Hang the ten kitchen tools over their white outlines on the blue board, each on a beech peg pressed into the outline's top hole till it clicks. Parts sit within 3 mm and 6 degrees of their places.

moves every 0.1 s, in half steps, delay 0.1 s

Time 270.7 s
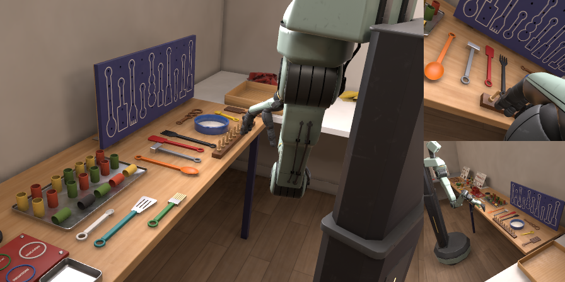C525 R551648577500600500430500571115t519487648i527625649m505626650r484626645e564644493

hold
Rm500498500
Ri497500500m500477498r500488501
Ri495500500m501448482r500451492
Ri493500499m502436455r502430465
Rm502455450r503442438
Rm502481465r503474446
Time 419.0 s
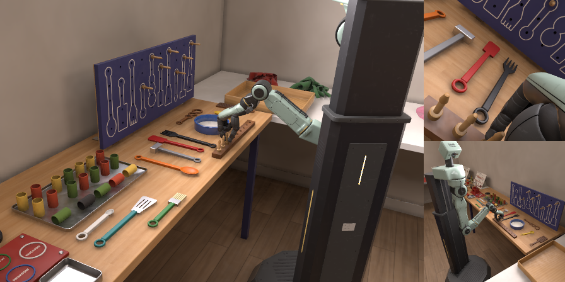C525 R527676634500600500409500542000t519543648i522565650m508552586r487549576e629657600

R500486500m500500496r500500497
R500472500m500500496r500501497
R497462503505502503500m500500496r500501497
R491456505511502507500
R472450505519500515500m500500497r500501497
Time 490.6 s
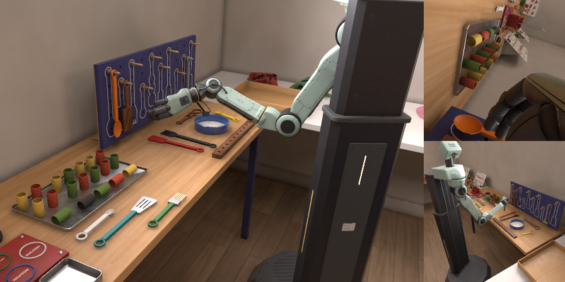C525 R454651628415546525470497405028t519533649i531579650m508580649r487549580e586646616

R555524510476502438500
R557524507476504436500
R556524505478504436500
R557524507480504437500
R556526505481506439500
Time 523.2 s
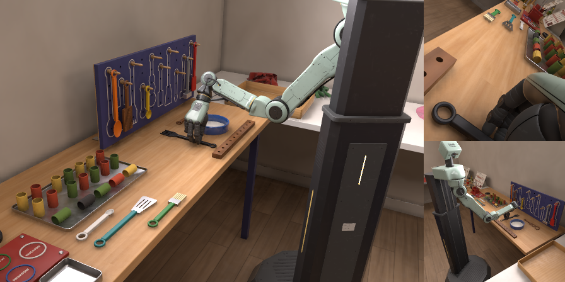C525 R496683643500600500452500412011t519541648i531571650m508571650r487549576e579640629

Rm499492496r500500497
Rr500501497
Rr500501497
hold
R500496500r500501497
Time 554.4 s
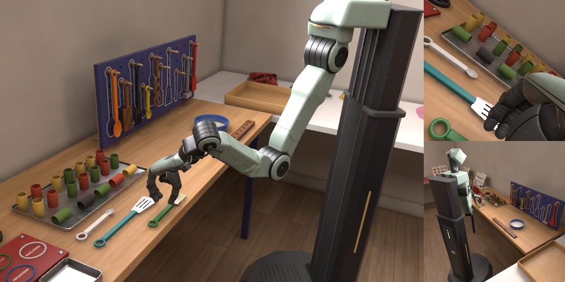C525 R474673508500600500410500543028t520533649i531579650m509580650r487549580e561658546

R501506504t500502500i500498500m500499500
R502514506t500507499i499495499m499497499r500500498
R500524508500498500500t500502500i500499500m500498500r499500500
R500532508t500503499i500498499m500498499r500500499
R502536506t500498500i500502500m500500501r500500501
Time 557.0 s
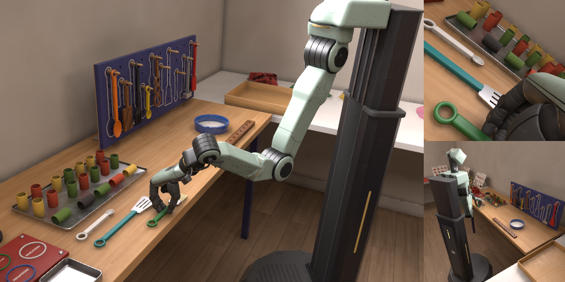C525 R474683510500600500409500542011t520540649i531570650m508569650r487549573e565661550

Rr500501497
R500496500
R500482500r500501497
R499468504499500503500
R496460520498506507500
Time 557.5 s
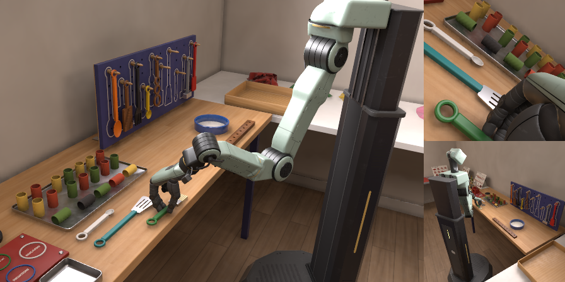C525 R474681510500600500409500542011t520540649i530571650m508570650r487550568e564661549

R492458540498512513500
R486462569496516520500
R482468596495522525500
R481472613494526527500
R479474620494528529500
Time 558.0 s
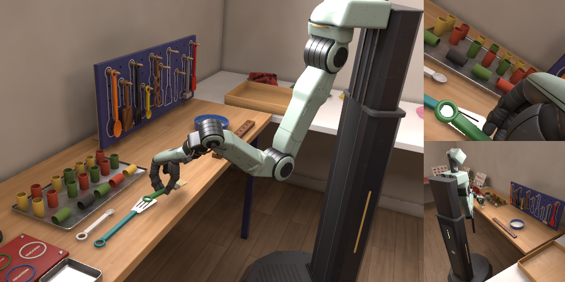C525 R470671528483598497418487555011t520540649i530571650m508570650r487551568e569665558

R479476622496528528500
R481476621497528530500
R482476623497528530500
R484478622495526531500t501519493i499491497r500501500
R486478622495526531500
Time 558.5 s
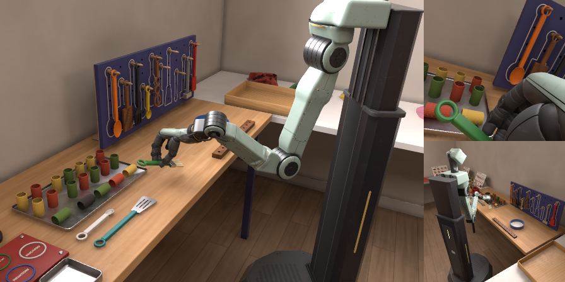C525 R464663562456590500440471575011t520540649i530571650m508569650r487551568e578669570

R486480622494528529500
R488480623494528529500
R488480623495526531500
R490482623495526531500
R493482624495526531500
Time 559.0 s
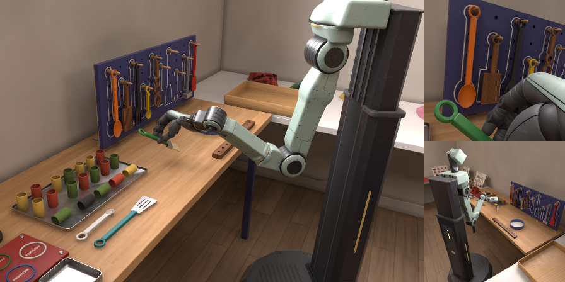C525 R460657596434575508470463588011t520540649i531571650m508569650r487552568e584671576

R495482623493524532500
R497484625491524532500
R501484623491524532500
R503484625491522532500
R507484623491522532500
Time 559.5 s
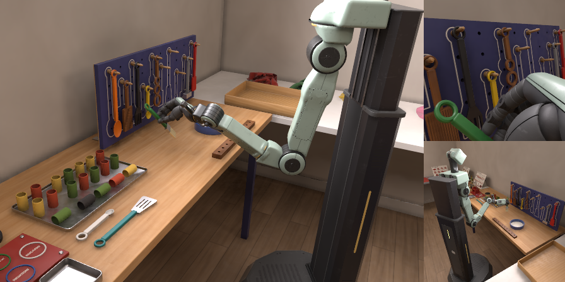C525 R459651630418554519500466594011t520540649i531571650m508569650r487552568e585671581

R512486624491522532500
R517484622490520535500
R523484621490520535500
R529484621490520535500
R533482620490518535500
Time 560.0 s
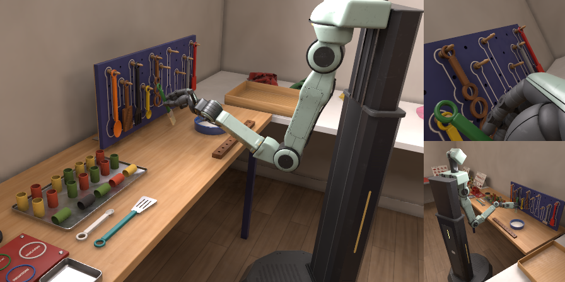C525 R464646664409529531526479594011t520540649i531571650m508570650r487552568e582670587

R534482615490518535500
R532482609490516535500
R523488593493512532500
R509490575495510525500
R490496547496506514500
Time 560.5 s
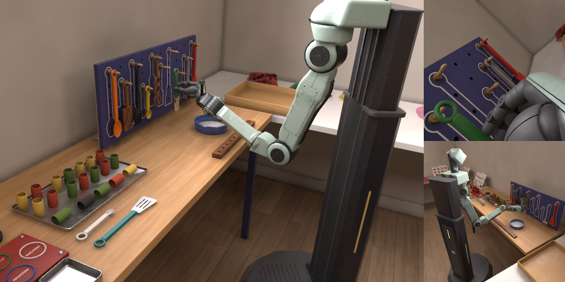C525 R472640693409504541541497591011t520540649i531571650m508570650r487552568e578668595

R476498522t500519494
R482500508501502502500
hold
hold
hold
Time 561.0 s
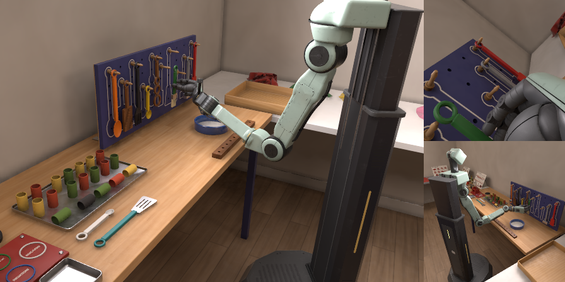C525 R469640698410500543543500590011t519540649i531570650m508570650r487552568e574667597

R495498497501502497500
R492498494501502496500
R492498494501500496500
R494496495503500497500
R493498498
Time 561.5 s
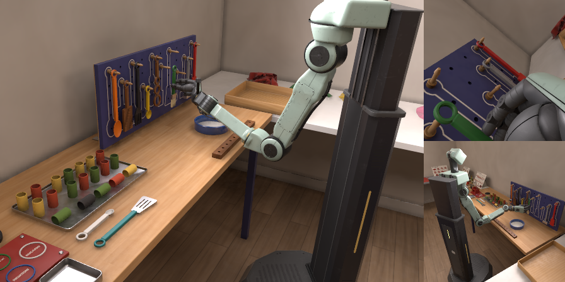C525 R468640698410502544544498590011t519540649i531570650m508570650r487552568e573666597

R492500500
R485500507
R476500512
R469500514499500498500
R469498514
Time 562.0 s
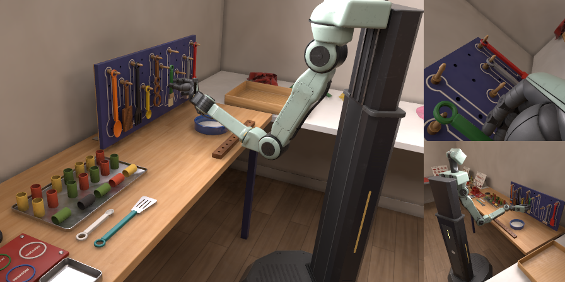C525 R463639699410502544544497590011t519540649i531570650m508570650r487552568e569664600

R474500510
R482500508
R491500505
hold
hold
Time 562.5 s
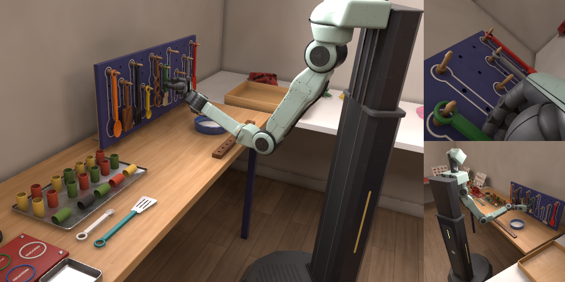C525 R458639702410502544544497590011t519540649i531570650m508570650r487552568e565663602

R500502500
R500504500
R500508500
R500510500t501514496i499493497m499492496
Rt500505499i500498499m500497499
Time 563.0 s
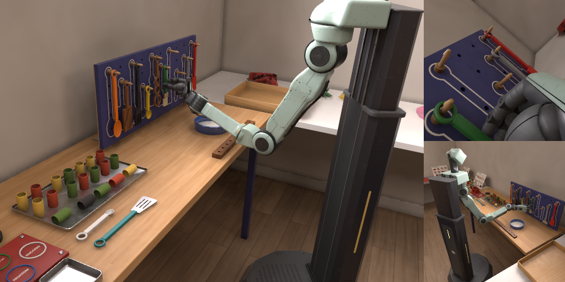C525 R458641702410502544544497590011t519540649i531570649m508570650r487552568e565663602

Rt500499500i500501500m500501500
hold
Ri500501500m500501500
Rt500500499i500501500m500501500
Rt500498500i500503500m500503500
Rt500494500i500507500m500509499r500499503
